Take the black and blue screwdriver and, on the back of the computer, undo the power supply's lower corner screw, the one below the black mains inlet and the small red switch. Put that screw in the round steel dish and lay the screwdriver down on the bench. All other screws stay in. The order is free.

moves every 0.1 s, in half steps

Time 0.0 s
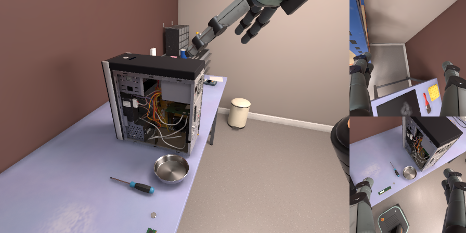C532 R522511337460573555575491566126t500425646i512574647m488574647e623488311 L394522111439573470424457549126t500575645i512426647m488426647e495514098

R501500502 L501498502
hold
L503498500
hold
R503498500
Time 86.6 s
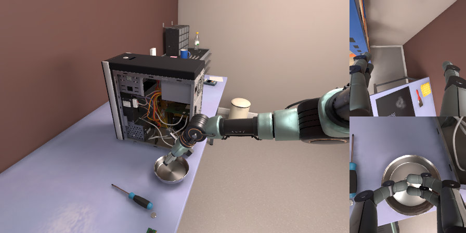C532 R496633386458587527554500584000t500491629i512507630m488505630e586554335 L394486111439573470424457549126t500575645i512426647m488426647e495479098

hold
hold
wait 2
R503498503
hold
hold
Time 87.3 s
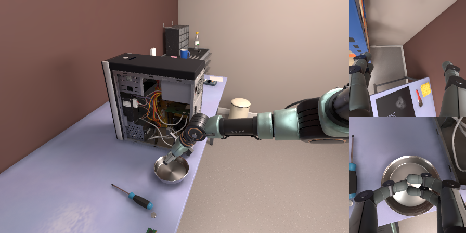C532 R496633386458587527554500584000t500491629i512507630m488505630e586553335 L394486111439573470424457549126t500575645i512426647m488426647e495478098

R502500499
R502506499
R503514500
R503528500
R502542499
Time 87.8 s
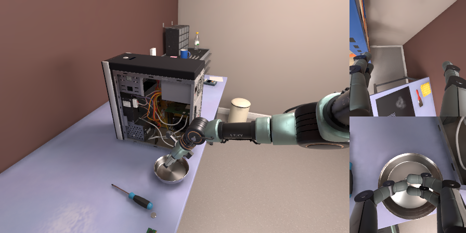C532 R496638386458587527554500584000t500491629i512507630m488505630e584556333 L394486111439573470424457549126t500575645i512426647m488426647e495478098

R502550499
R503550500
R503538500
R502526499
R502514499
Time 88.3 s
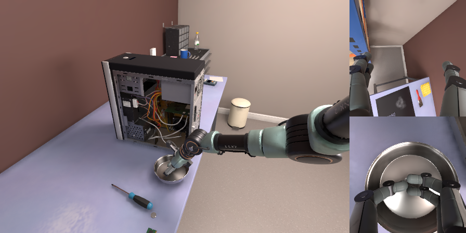C532 R496649386458587527554500584000t500491629i512507630m488505630e578561328 L394486111439573470424457549126t500575645i512426647m488426647e495478098

R503508500
R503502500
hold
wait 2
Ri500499500
Ri500499500
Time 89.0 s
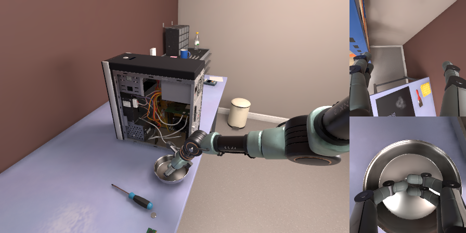C532 R496649386458587527554500584000t500491629i512507631m488505630e577562328 L394486111439573470424457549126t500575645i512426647m488426647e495479098

Rt500498500i500502500m500502500
Rt500497500i500503500m500503500
Rt500495500i500505500m500505500
Rt500492500i500509500m500510500
Rt500493500i500509500m500510501
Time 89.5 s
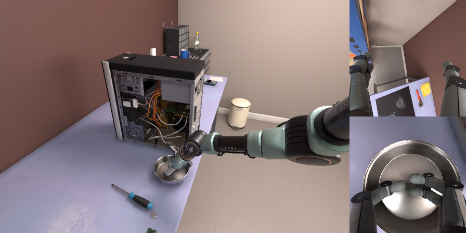C532 R496649386458587527554500584008t500486629i512512631m488510630e577562328 L394486111439573470424457549126t500575645i512426647m488426647e495479098

Rm500508501
hold
hold
hold
hold
R503496500
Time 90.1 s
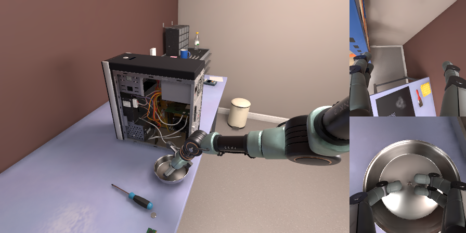C532 R496649386458587527554500584020t500481629i512518631m488518631e577562328 L394486111439573470424457549126t500575645i512426647m488426647e495479098

R504492499
R506482498t500498500i500502500m500502500
R509468495
R515452492t500496501i500504500m500504500
R522438489
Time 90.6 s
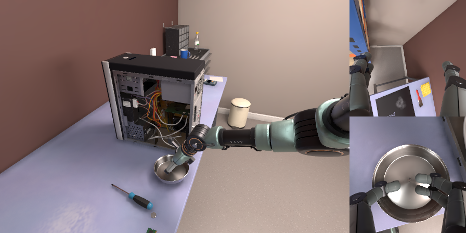C532 R498641385458587527554500584025t500479629i512521631m488520631e583558330 L394486111439573470424457549126t500575645i512426647m488426647e495479098

R531428484t500494500i500505500m500505500
R538424477t500496500m500504500
R540430476500500500500t500493501i500506500m500506500
R536442477t500496500
R531452481
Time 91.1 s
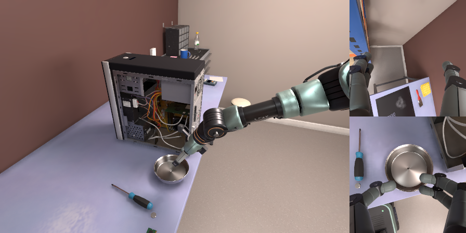C532 R508623379458586528554500584039t500471630i512528631m488527631e599536343 L395486111439573470424457549126t500575645i512426647m488426647e495479098

R529454485500500500500t500498500i500502500m500503500
R525460486t500497500i500503500m500503500
R516476488
R508490491e433418542
R503496495497500500500e460460521
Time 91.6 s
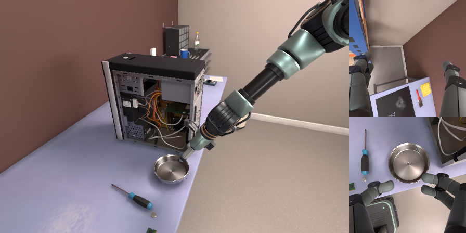C532 R512617376458586528554499584045t500469630i512531631m488530631e588505359 L394486112439573470424457549126t500575645i512426647m488426647e495478098

Re487486506
hold
hold
hold
hold
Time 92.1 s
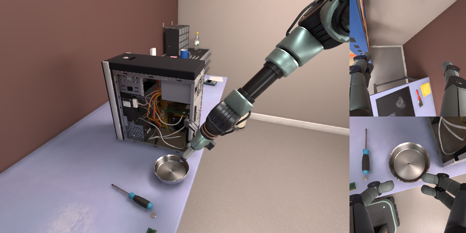C532 R512616376458587527554500584045t500468630i512531631m488530631e587504360 L395486111439573470424457549126t500575645i512426647m488426647e495479098

hold
hold
hold
hold
hold
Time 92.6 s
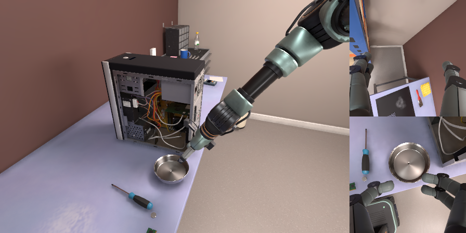C532 R512616376458587527554500584045t500468630i512531631m488530631e587504360 L394486111439573470424457549126t500575645i512426647m488426647e495479098

hold
hold
hold
hold
hold
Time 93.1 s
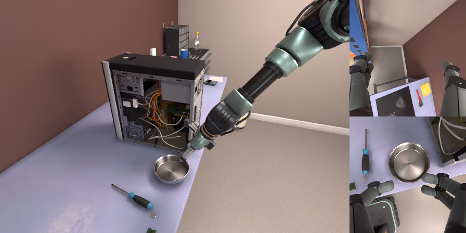C532 R512616376458587527554500584045t500468630i512531631m488530631e587504360 L394486112439573470424457549126t500575645i512426647m488426647e495479098

done
